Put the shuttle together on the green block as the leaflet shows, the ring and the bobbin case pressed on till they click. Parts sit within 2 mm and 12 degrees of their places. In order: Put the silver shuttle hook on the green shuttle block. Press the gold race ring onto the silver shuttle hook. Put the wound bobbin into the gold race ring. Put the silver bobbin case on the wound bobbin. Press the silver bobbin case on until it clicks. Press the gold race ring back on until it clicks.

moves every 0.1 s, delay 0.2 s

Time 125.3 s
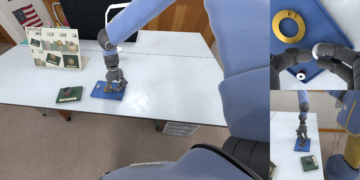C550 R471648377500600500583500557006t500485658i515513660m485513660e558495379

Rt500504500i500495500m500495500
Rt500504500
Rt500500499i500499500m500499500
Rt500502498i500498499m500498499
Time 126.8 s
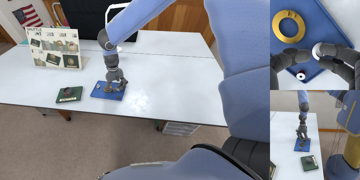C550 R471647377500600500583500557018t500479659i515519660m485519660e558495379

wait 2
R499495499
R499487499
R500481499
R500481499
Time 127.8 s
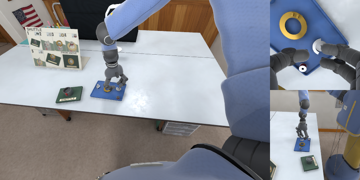C550 R471640377500600500583500556020t500478659i515521660m485521660e560491377

hold
R500507499500496500500
R501515499500493500500e494508504
R501518499e494511505
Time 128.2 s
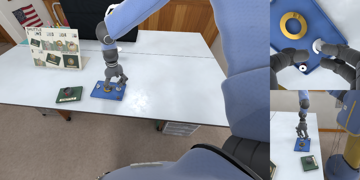C550 R471641377500600500581500558020t500478659i515521660m485521660e560491377

R500514499
R500508498
hold
hold
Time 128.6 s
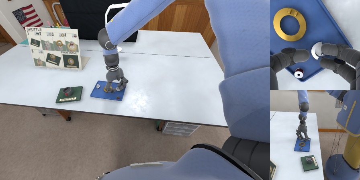C550 R472648376500600499579500561020t500478659i515521660m485521660e558495378

hold
Rt500506500i500495500m500495500
R499499500
Rt500505500i500495500m500495500
Rt500503500i500495500m500495500
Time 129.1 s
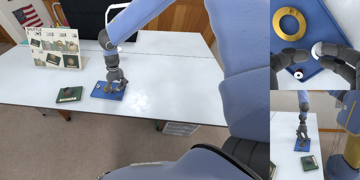C550 R471648377500600500579500561015t500481659i515518660m485518660e558495378

Rt500503500i500495500m500495500
Rt500503500i500495500m500495500
Rt500504500i500495500m500495500
Rt500504500i500495500m500495500
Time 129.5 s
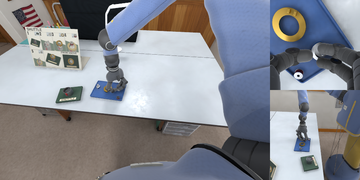C550 R471648377500600500579500561005t500485659i515512660m485512660e558495378

Rt500504500
Rt500500499i500499499m500499499
Rt500503498i500497498m500497498
Rt500505497i500495498m500495498
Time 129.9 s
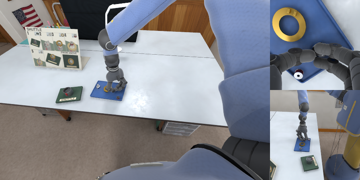C550 R471648377500600500579500561000t500491658i515506659m485506659e558495378

Rt500507496i500494497m500494497
Rt500503497i500497498m500497498
Rt500496500i500505500m500505500
Rt500488501i500513501m500513501
Rt500487502i500514501m500514501
Ri500511501m500511501
Rt500495501i500506501m500506501
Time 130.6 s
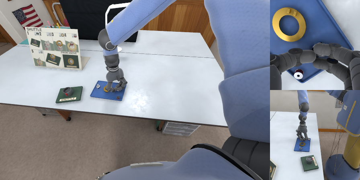C550 R471648377500600500579500561005t500485657i515512659m485512659e558495378

hold
hold
hold
hold
R499494499
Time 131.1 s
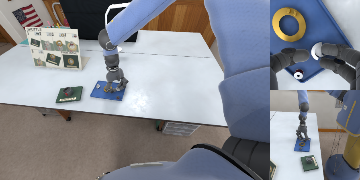C550 R471648377500600500579500561020t500478659i515520660m485520660e558495378

R499486499
R500481499
R500482498
R499487499
R499493499
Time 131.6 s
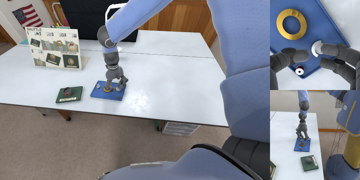C550 R472642377500600500579500561020t500478659i515520660m485520660e560491377

hold
hold
hold
hold
R500508499
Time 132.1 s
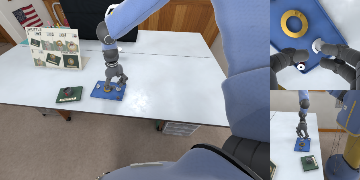C550 R471640377500600500579500561020t500478659i515520660m485520660e560490376

R500516499
R500519499
R499514500
R499508499e497506503
hold
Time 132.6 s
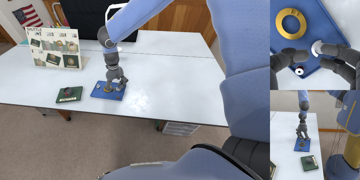C550 R472647377500600499579500561020t500478659i515520660m485520660e559495379

hold
hold
Rt500506500i500496500m500496500
Ri500495500m500495500
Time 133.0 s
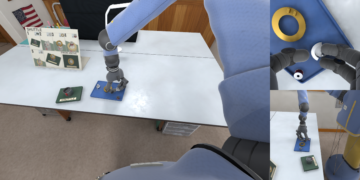C550 R472648377500600500579500561020t500478659i515520660m485520660e558495379

Rt500506500i500495500m500495500
Rt500504500i500495500m500495500
Rt500503500i500495500m500495500
Rt500503500i500495500m500495500
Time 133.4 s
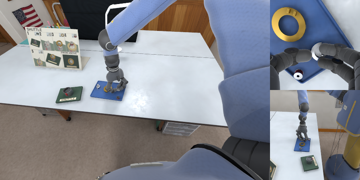C550 R471648377500600500579500561009t500484659i515515660m485515660e558495379

Rt500504500i500495500m500495500
Rt500504500i500495500m500495500
Rt500504500
Rt500501499i500499499m500499499
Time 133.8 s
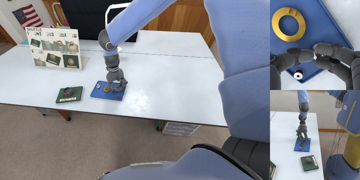C550 R471648377500600500579500561000t500488659i515510660m485510660e558495379

Rt500503498i500497499m500497499
Rt500505497i500495498m500495498
Rt500506496i500494497m500494497
Rt500505497i500496498m500496498
Rt500500499i500501499m500501499
Rt500491501i500510501m500510501
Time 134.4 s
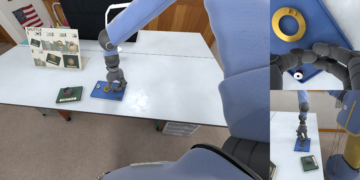C550 R471648377500600500579500561000t500493657i515505659m485505659e558495379

Rt500486503i500514501m500514501
Rt500487502i500513502m500513502
Ri500508501m500508501
hold
hold
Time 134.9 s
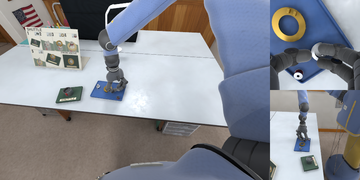C550 R471648377500600500579500561016t500479659i515518660m485518660e558495379

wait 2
R500497499
R500491499
R499483499
R499481498
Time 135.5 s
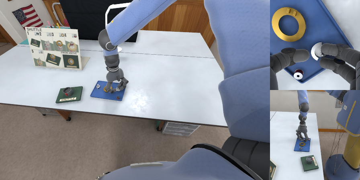C550 R472648377500600500579500561020t500478659i515520660m485520660e559494378

R499484498
R499490499
hold
R500499499
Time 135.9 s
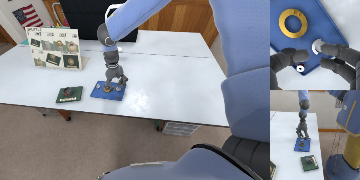C550 R471641377500600500579500561020t500478659i515520660m485520660e560490376

hold
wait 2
R499504500500505500500
R499509501500510500500
R499514501500510500500
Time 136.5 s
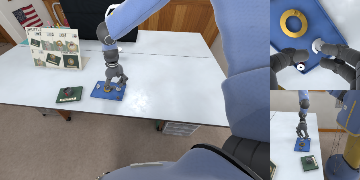C550 R471641377500600500579500561020t500478659i515520660m485520660e560491377

R499516501501507500500
R499515500e494511505
R500510499
R500505498500500500500
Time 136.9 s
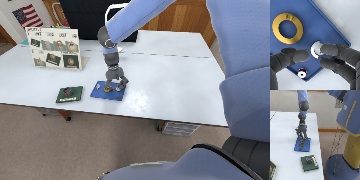C550 R471647377500600500586500550020t500478659i515520660m485520660e559496379

hold
R499499499
hold
Rt500506500i500496500m500496500
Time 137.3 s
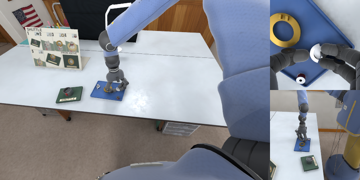C550 R471650377500600500586500550020t500478659i515520660m485520660e558497380

Rt500507500i500495500m500495500
Ri500495500m500495500
Rt500499500i500499500m500499500
Rt500502498i500498499m500498499
Ri500498498m500498498
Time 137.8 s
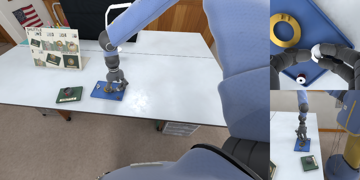C550 R471650377500600500586500550012t500482658i515516660m485516660e558497380

Rt500504498i500497499m500497499
hold
Rt500503499
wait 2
R499499499
R499496499
R499485499
R499472499501502500500
R498457498503512502500t500504498i500497498m500497498
R496448497506524505500e523473486
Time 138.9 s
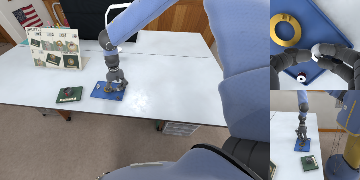C550 R471646377500600500587500550011t500483659i515516660m485516660e560494378

R493448496509532509500e525474485
R490454496510536512500t500505497i500496498m500496498e525481488
R484465496509537516500e517490492
R477475495508536518500t500506497i500495498m500495498
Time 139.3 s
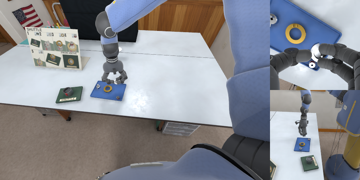C550 R469625377492599512599506516011t500483659i515516660m485516660e570483372

R470487494506535520500
R466495493504535522500t500507496i500494497m500494497
R466500493501534524500e486516510
R467500494499533525500e485516510
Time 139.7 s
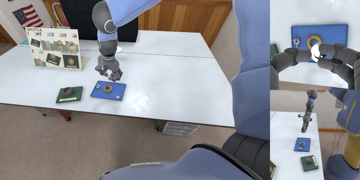C549 R458616376477593530588533466011t500483659i515516660m485516660e568483373

R468500493497532526500e485520511
R468501493494531526500e484522511
R468500494490531525500e484521510
R467500495486531522500e482521510
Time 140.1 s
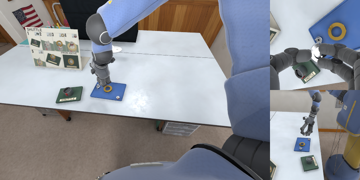C550 R444616374462583542546556431011t500483659i515516660m485516660e560490376

R466500496481530517500e480516507
R465499495477531513500
R465498495476531509500
R466498496476532506500
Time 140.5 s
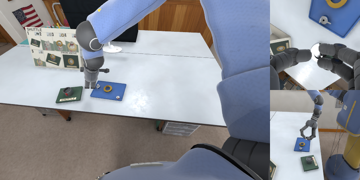C550 R430617372458581541493542410011t500483659i515516660m485516660e550495379

R465497496476533503500e466511501
R463498496476533500500e460511499
R461498495478534497500e452512496
R461500496480535495500e448516494
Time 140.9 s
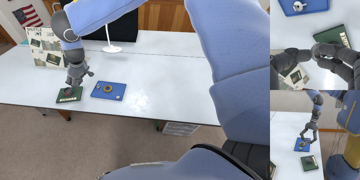C550 R416617371469591528447508415011t500483659i515515660m485516660e535500379

R462507495482535493500e442521492
R466517496484535491500e438512485
R475527497487531490500e444515485
R485532498491526491500e455517487
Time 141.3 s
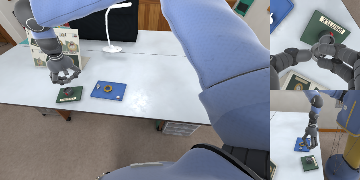C550 R401619369487599510412493453010t500483659i515515660m485515660e512505375

R493531499495517495500e471512491
R498523500499507498500e485507495
R501512499e494506499
hold
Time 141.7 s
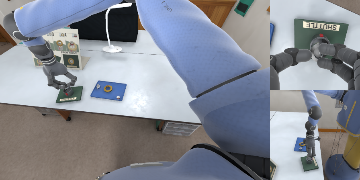C550 R396632368500600500401500484010t500483659i515515660m485515660e499510370

hold
hold
R500499499500501500500
R499500499
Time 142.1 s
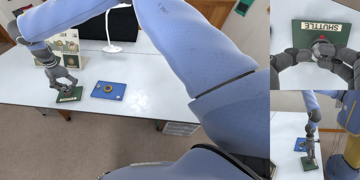C550 R396634368500600501401500484010t500483659i515515660m485515660e498510370

R499502499
R499503499
R499504500
R499503500
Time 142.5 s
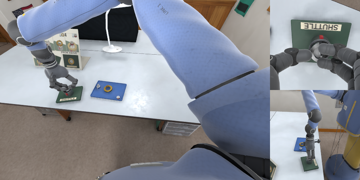C550 R396635368501600500401501485010t500483659i515515660m485515660e498511371

R499503499
R500503499
R500503499
hold
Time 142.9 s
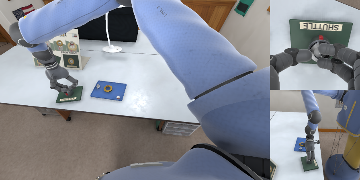C550 R395637368500600500401501485010t500483659i515515659m485515660e497513371

R500500499
hold
hold
R500499499500501500500t500504498i500497499m500497499
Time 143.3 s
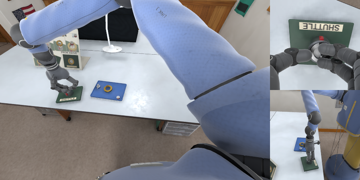C550 R395638368500600500401500485010t500483659i515515659m485515660e497513371

Rt500501500i500499500m500499500
Rt500498500i500501500m500501500
Rt500497500i500503500m500503500
Rt500496500i500504500m500504500
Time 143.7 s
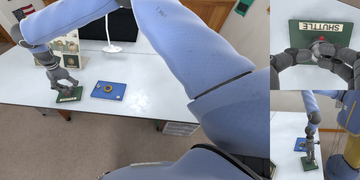C550 R395638368500600500401501486010t500483659i515515660m485515660e497513371

Ri500503500m500503500
hold
Rt500498500
hold
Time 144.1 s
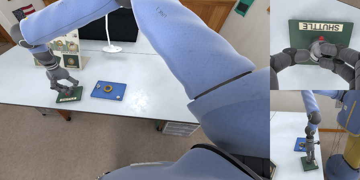C550 R395638368500600500401500486018t500479659i515519660m485519660e497513371

R501499499
Rt500500501
hold
Rt500501500
hold
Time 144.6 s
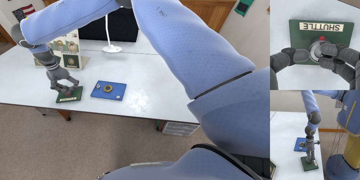C550 R396638368500600500401500486018t500478659i515519660m485519660e498513371

R500492499t500493499i500509500m500509500
R500481499t500483501i500517502m500517502
R503466500502499502500t500484504i500516504m500516504e510478498
R507453500504497505500e524468500
R519454502508495509500t500497502e542461503
R535470504512494513500e562468510
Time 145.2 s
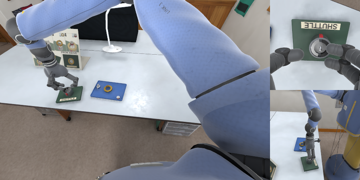C550 R397628369498600502401499485049t500463661i515534663m485534663e503504370

R547484506515494516500i500501500m500501500e576480516
R556493507518493517500e583491517
R560498508519492515500e580496513
R562500507516491508500e571497508
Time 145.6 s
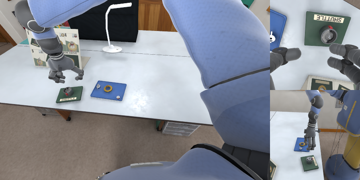C549 R411616372478595520405483475053t500462663i515536664m485537664e532493375

R561499508509492499500e559496503
R560499511498492488500e546492497
R555504512489492480500e531494497
R542521510483492478500e507505502
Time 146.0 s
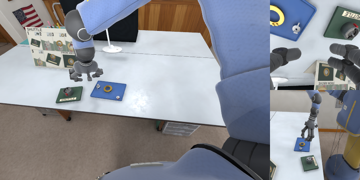C550 R436616376467588534410482460053t500462663i515537664m485537664e558490376

R526538507481493479500
R513545505483495483500
R504542502487497488500
R501533500492498493500e479524509
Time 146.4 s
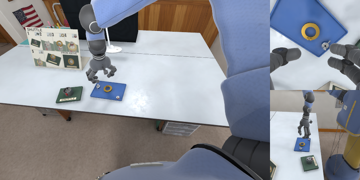C550 R453628379492599510413497451053t500462663i515537664m485537664e556496379

R500522498e487515505
R500511498
hold
hold
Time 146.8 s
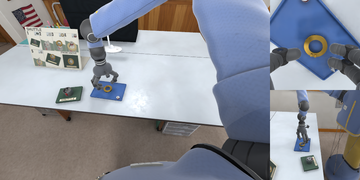C550 R455641379500600500414500449053t500462663i515537664m485537664e551502381

hold
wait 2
R498498499
hold
R499499499
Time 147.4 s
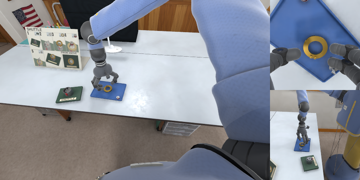C550 R454641379500600500414500450053t500462663i515537664m485537664e550502381

hold
hold
R499507499500496500500
R499516499500494500500
R499519499500495500500
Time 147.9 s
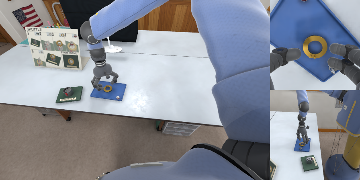C550 R454641379500600500414500449053t500462663i515537664m485537664e550503382

R499515500
R500507499
R500502498
hold
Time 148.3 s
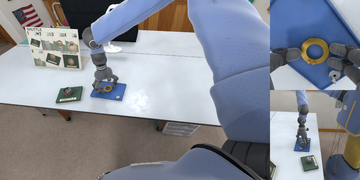C550 R454648380500600500417500444053t500462663i515537664m485537664e548508383

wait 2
Ri500496496m500496496
Ri500495496m500495496
Ri500500499
Rm500496499
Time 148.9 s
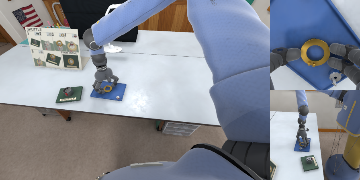C550 R454649379500600500417500444051t500461662i515535662m485535662e548508383

Rt500503499i500499499m500498499
Rt500511497i500493497m500493498
Rt500517495i500488496m500489496
Rt500517494i500488496m500487495
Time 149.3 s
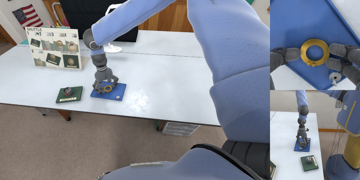C550 R454649379500600500417500444048t500463662i515534660m485533660e549508383

Rt500517493i500486495m500485495
Rt500516492m500485494
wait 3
R500496499
R499484499e502490497
R499470499501500500500e504479493
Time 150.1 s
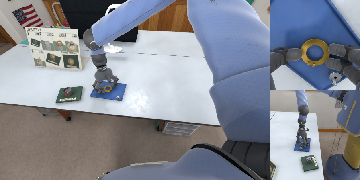C550 R454649379500600500417499444047t500464661i515534661m485533660e549508383

R497453498504501503500e514471490
R495443497509502507500e523468488
R488439495515503512500e527466486
R478446492518503517500e522472487
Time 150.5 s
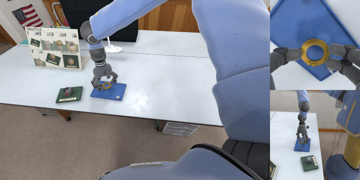C550 R454634379496600504417499445047t500464661i515534661m485533660e555495379

R460467488519503521500e504490495
R445489486518503522500e481508504
R436501486510502517500e464517507
R433501487502502510500e455515504
